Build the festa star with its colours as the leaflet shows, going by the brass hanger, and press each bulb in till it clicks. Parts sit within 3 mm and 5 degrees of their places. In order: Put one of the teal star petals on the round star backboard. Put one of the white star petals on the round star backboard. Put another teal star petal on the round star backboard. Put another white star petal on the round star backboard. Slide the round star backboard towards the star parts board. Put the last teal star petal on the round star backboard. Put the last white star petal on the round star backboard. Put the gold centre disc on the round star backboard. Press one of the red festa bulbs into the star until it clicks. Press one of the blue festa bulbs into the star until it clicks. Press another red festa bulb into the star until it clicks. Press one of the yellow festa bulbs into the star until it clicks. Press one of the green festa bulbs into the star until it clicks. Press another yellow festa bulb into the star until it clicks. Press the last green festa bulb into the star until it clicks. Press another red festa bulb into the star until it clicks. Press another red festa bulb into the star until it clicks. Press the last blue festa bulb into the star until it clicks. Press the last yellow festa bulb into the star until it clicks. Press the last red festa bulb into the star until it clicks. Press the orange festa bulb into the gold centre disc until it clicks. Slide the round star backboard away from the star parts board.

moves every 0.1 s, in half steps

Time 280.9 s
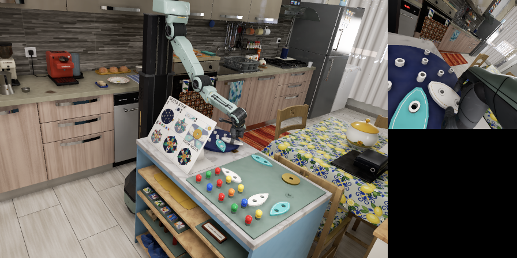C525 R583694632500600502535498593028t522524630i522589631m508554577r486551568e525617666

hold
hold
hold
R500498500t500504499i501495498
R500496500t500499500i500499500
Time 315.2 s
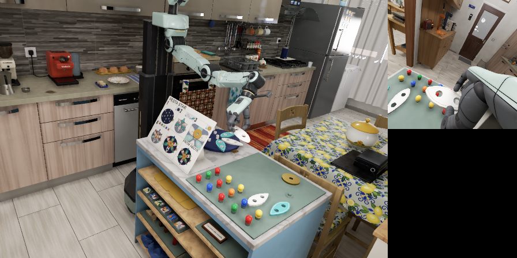C525 R568636548512598483417500444028t523525629i522589631m508554576r487552567e535595647

R500502513500494500500
R501508524500488500500
R501516531500484500500
R502516537500482500500
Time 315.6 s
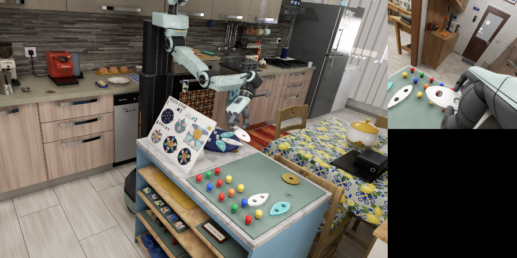C525 R569638552513598484422500437028t523525629i522589631m508554576r487552567e533607650

R501518541500480500500
R498520547502476501500
R496526553502474501500
R495528558500470500500
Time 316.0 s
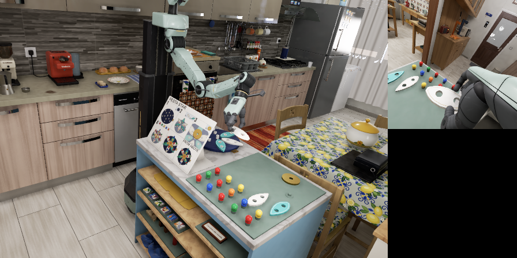C525 R568642563516598486435500424028t523525629i522589631m508554576r487552567e529625658

R493530563500468500500
R489530565502466501500
R486532566502464501500
R485534564501464498500
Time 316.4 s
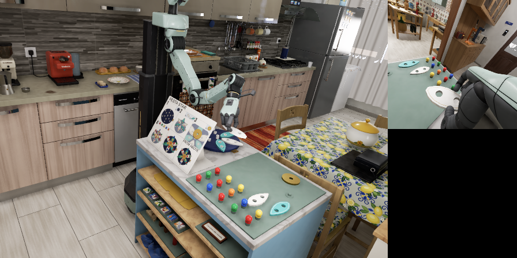C525 R566649577518598490457499410028t523525629i522589631m508554576r487552567e522643669

R483534563503464500500
R479534562503464500500
R477534561503464500500t500508498i502490496
R475534561502464501500
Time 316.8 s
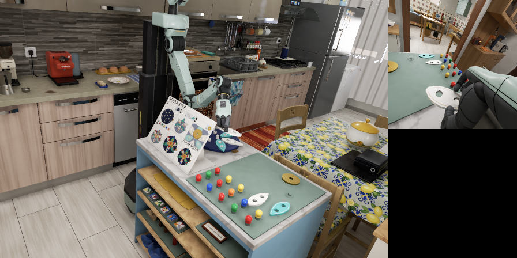C525 R562657592520598496483499401028t523525629i522589631m508554576r487552567e512656679

R471536559500464500500
R470538558501464498500
R468538556503464500500
R464538556503464500500
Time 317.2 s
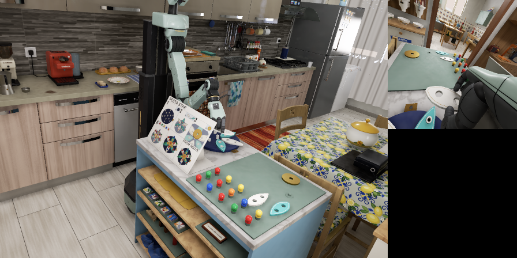C525 R555665606520598501511499401028t523524629i522588631m508554576r487552567e500665690

R461540553503464500500
R458542553503464500500
R456544552503464500500
R458546551501466498500
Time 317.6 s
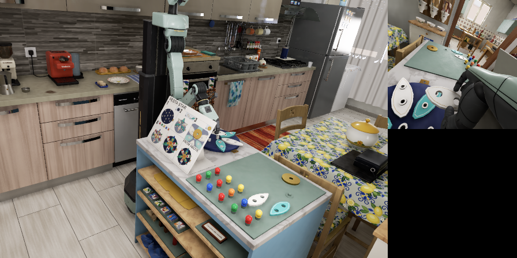C525 R546674618519598508539500408028t522524629i522588631m508554576r487552567e489671701

R460550545501468498500
R464550536502474501500
R478550521502486501500
R491546508501494498500
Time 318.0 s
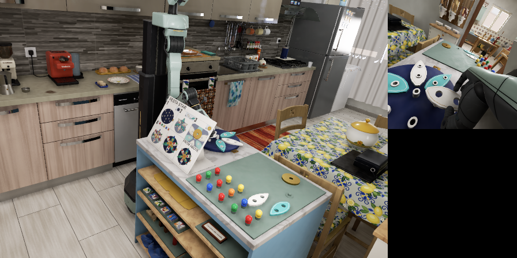C525 R539685626517598511555500417028t522524629i522588631m508554576r487552567e482674712

R498534503
R499520502
R500510500
hold
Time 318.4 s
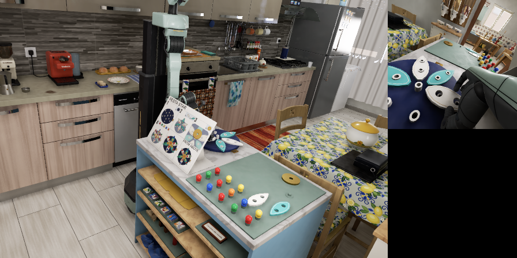C525 R538690627518598512556500417028t522524629i522588631m508554576r487552567e481674714

hold
R495498496504496495500
R492498494507492488500
R491500493510490485500
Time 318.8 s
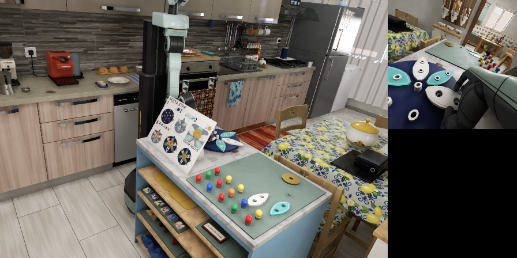C525 R538690626522596515559499419028t522524629i522588631m508554576r487552567e481674713

R492500494508492486500
R495502496505496491500
R498504499
R502506501
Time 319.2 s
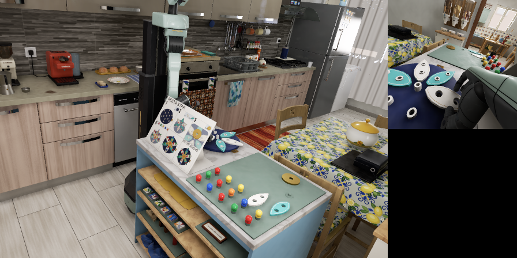C525 R537691625528594520562498421028t522524629i522588631m508554576r487552567e480674711

R502506501
R500508500
R500508500
R500504500
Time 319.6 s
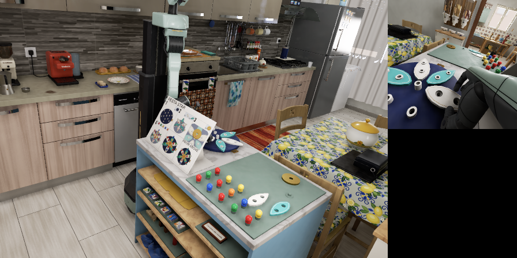C525 R537692625528594520562498421028t522524629i522588631m508554576r487552567e480674712

hold
hold
R500506500
R500510500
R500510500
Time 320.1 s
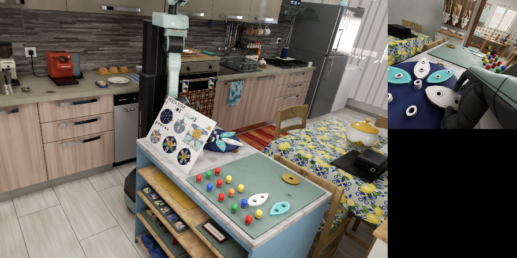C525 R537694625528594520562498421028t522524629i522588631m508554576r487552567e480674712

R500508500
hold
hold
hold
R499498502499500502500t500504499i501495498
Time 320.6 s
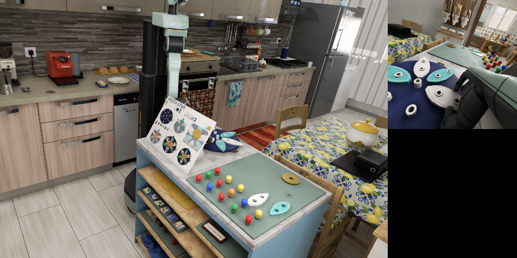C525 R537695625528594520562498421028t522524629i522588631m508554576r487552567e480674713

R499496502496500505500t500499500i500499500
R500494500495500506500i500501500
R500492500495500506500t500499500
R500488500494500508500t500498500i500502500m500500501r500499501
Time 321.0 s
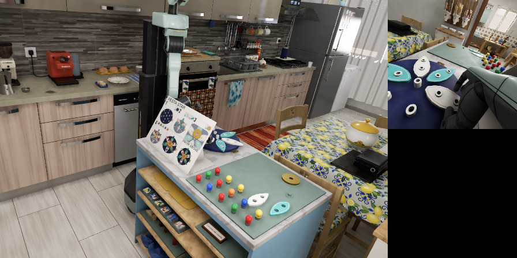C525 R537694625524596516562498421029t522523629i522589631m508554576r487552567e480674713

R502484501491500511500t498495506i498505506m500499507r500498506
R503476502489500514500t497496505i498504505r500497508
R506470505488498516500t497498504m500500507r500497508
R513468510489492514500t500500501m500500507r500499506
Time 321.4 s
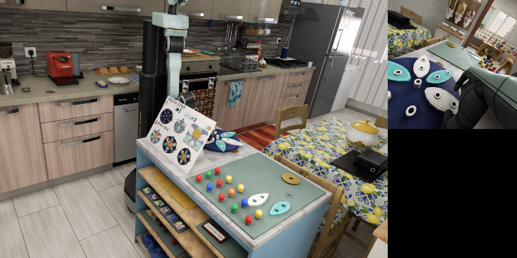C525 R537689625514599509562498422035t520519634i521594636m508553583r487548575e481674713

R516470512490486513500m500500506r500500504
R511480506494490508500
R504492501m500500502r500500502
Rr500500501
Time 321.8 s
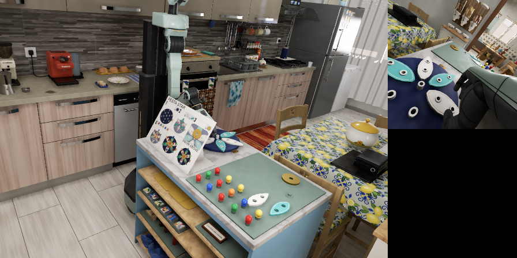C525 R539684627507600504567498426035t521519635i521594636m508553589r487548579e483674711

hold
hold
Rt500497503i500504505m500500505
Rt502488510i503514512m499502524
Rt501478513i505524513m498526549
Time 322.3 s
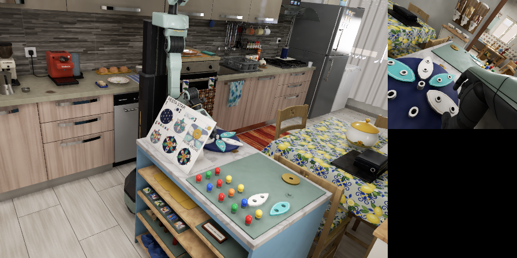C525 R539684627508600505567498426048t522511642i522605646m507552607r487548580e483674711

Rt500475509i508521508m500564552
Rt498481502i507514501m501561532
Rt499491500i505506499m502545509
Rt498495499m501519500
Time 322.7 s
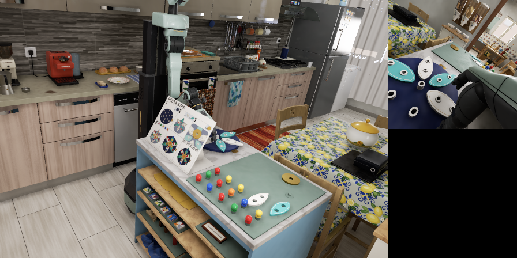C525 R539684627508600505567498426114t521488648i530621650m508620650r487548580e483674711

Rt499498500
hold
Rt500505502i501501500m500500499
R500486500t500509502i501497500m500496500
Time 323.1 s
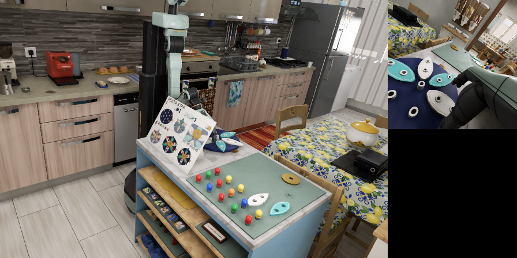C525 R539684627508600505567498426115t520490648i531622650m508625650r487548580e483674711

R500468500500498500500t500511501i500494500m500493500
R511466509499492502500t499510500i500491500m500490501
R528476522496482502500t500509499i500491499m500489500
R542488533495472503500t500509500i500490500m500489500
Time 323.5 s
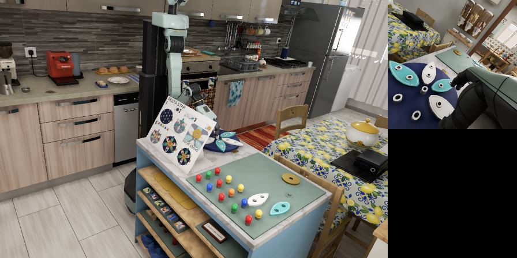C525 R543678630506600503574497433089t520503649i531610650m508612650r487548580e485673708

R550496540495466503500t500510500i500490500m500489500
R550500540494466501500t500511500i500490500m500490500
R546500536496470499500t500510500i500489500m500489500
R536500531496476499500t500509500i500489500m500489500
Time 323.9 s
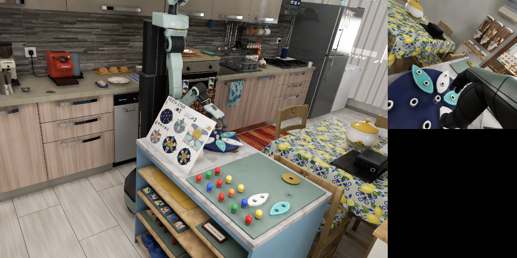C525 R554678638504600500588496453063t520516649i531597650m508599650r487548580e487673708

R530500526496480499500t500509500i500489500m500489500
R522500517497484500500t500509500i500489500m500489500
R514500511500490500500t500509500i500489500m500489500
R508500506t500509500i500494500m500489500
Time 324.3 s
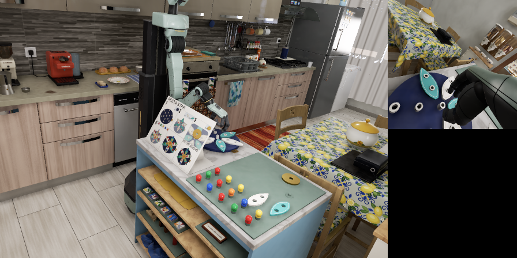C525 R558678642504600498593496463038t520527649i531583650m508584650r487548580e488673708

Rt500508500i500494500m500495500
R500500500t500504500m500496500
Rt500501499i500498499m500498499
Rt500501500m500499500
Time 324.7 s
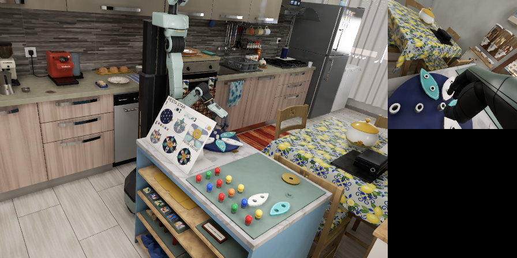C525 R558678642504600498593495463028t520532649i531579650m508579650r487548580e489673708

R500506500t500501500e500508500
R500520500e500522500
R500532500i500500501e500534500
R500534500e500536500
